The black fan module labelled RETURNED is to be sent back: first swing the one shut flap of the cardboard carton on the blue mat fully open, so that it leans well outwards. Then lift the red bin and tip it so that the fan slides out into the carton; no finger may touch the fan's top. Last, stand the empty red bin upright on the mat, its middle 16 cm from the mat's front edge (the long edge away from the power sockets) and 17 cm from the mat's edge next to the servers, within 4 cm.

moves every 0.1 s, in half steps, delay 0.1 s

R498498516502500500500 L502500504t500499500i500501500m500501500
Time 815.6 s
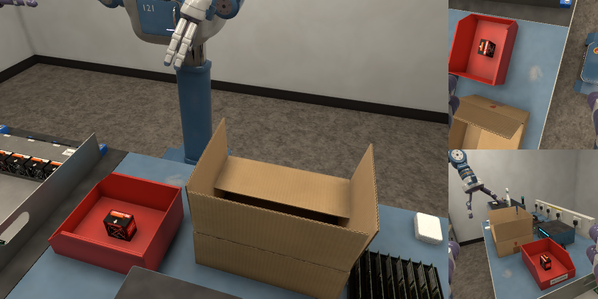C539 R356558465579506439439502421126t500425646i512574647m488574647e324533583 L473575431463591482509523597126t500575645i512426647m488426647e523493519

L508506490502502498500t500488500i500512500m500512500
L513518468504508492500i500512500m500512500
L525534441508516484500t500489500i500511500m500511500
L538546421509524476500t500493499i500511499m500511499
L554550415505530472500t500494500i500511500m500511500
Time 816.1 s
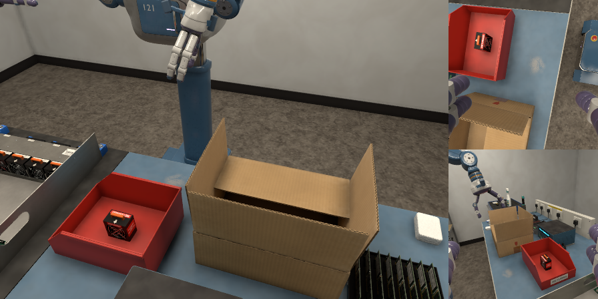C539 R355558465579507439439503421126t500425646i512574647m488574647e324533583 L477580422470595489519518597106t500562646i512439647m488439647e519496509

L570546420499534468500t500494500i500511500m500511500
L584540428495538464500t500494500i500505500m500505500
L591534438493538464500t500493500i500504500m500504500
L597534438493538462500t500501500i500503500m500503500
L594534436493538462500t500489501i500513500m500513500
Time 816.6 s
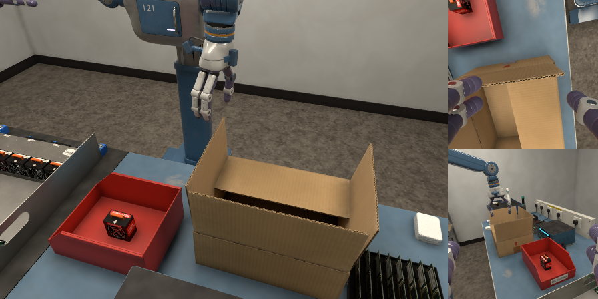C539 R356558465579507439439503421126t500425646i512574647m488574647e324533583 L497592400497600494554507584085t500553646i512451647m488451647e513510488

L592534436495538462500t500497500i500501500m500501500
L593534438495538460500t500492500i500503500m500503500
L595536442497540460500t500501499i500494500m500494500
L593540450499540462500
L589538458499538464500
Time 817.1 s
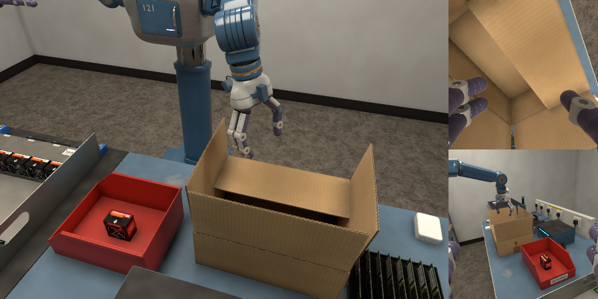C539 R355558465579507439439503421126t500425646i512574647m488574647e324533583 L522603381527595488580485558076t500547646i512455647m488455647e512527474

L579532464497534468500
L557520479497524476500
L528508501498510488500
hold
hold
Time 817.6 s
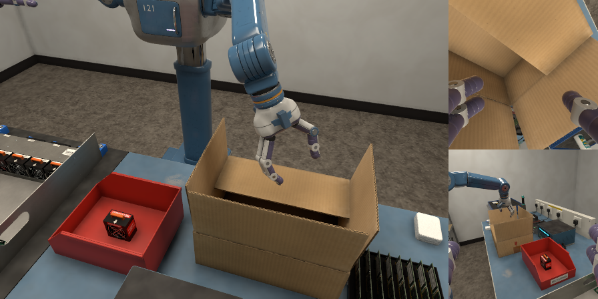C539 R356558465579507439439503421126t500425646i512574647m488574647e324533583 L537608371542589479586469541080t500549645i512452647m488452647e512541468

hold
hold
hold
L503512530
hold
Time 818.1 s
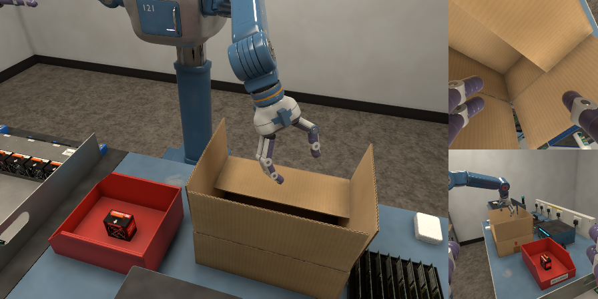C539 R356558465579507439439503421126t500425646i512574647m488574647e324533583 L537607370542588478586469542080t500549645i512452647m488452647e512540468

hold
hold
hold
L501536528
L503562530
L503586530
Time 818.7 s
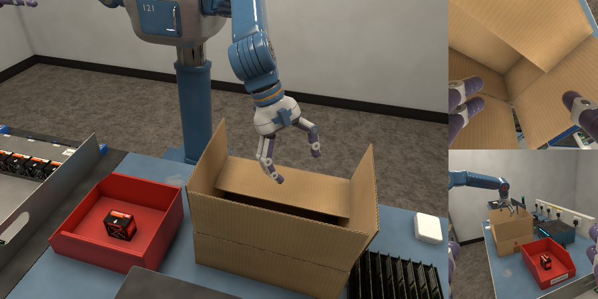C539 R356558465579507439439503421126t500425646i512574647m488574647e324533583 L536608371542588478586470542080t500549645i512452647m488452647e513540468

L503594528502500500500
L503588528
L505570526
L505558526
L505550526
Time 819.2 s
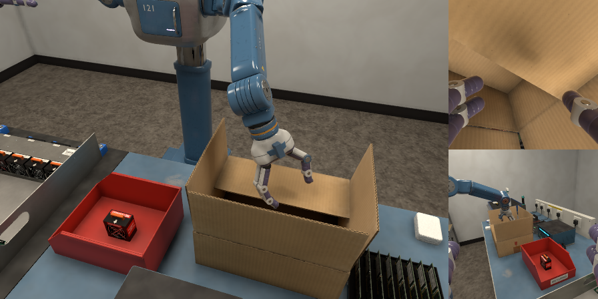C539 R356558465579507439439503421126t500425646i512574647m488574647e324533583 L537629372542588479586470541080t500549645i512452647m488452647e512548465

L505538530
L507524534502498500500
L511504534502498502500
L511488532504498504500
L509476528
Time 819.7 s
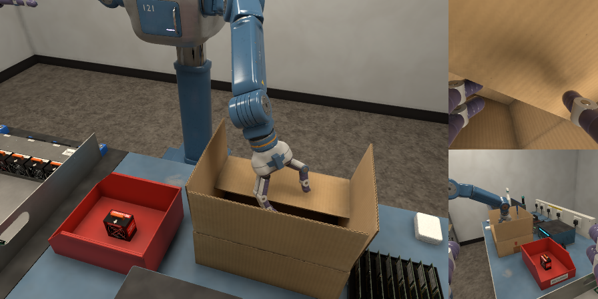C539 R356558465579507439439503421126t500425646i512574647m488574647e324533583 L537636374541589479586470542080t500549645i512452647m488452647e513549465

L507466524502500502500
L509456526502500504500
L511444530502500504500
L515434542502500506500
L521428553504500506500
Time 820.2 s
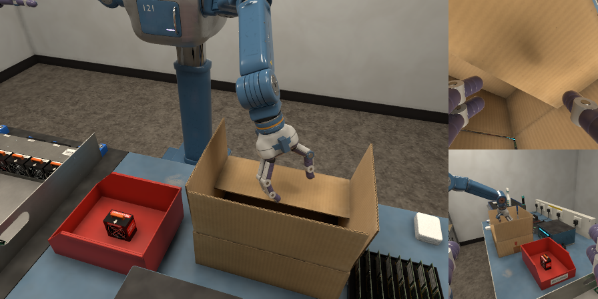C539 R355558465579507439439503421126t500425646i512574647m488574647e324533583 L538626377537590479587474541080t500549645i512452647m488452647e517540468

L528430565504498506500
L530436575506498506500
L534452585506498506500
L536468593508498504500
L538484599510498504500
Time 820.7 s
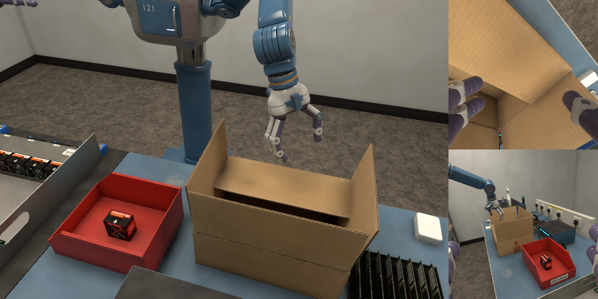C539 R355558465579507439439503421126t500425646i512574647m488574647e324533582 L543610393531593482589478539080t500549645i512452647m488452647e533522483

L540500599512496504500
L538516597512496504500
L536528593514496502500
L532534583514496500500
L528536569512496500500
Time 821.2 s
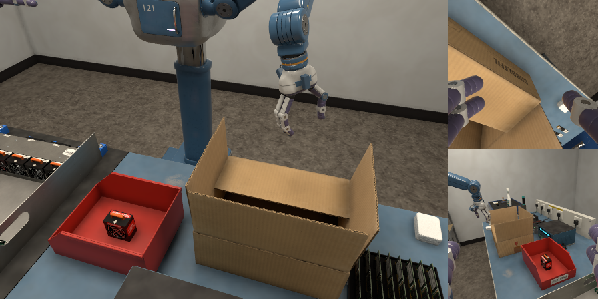C539 R356558465579507439439503421126t500425646i512574647m488574647e324533582 L551611416527596490590479538080t500549645i512452647m488452647e556523499

L523534555512496500500
L521530546510498500500
L515518532506498500500
hold
hold
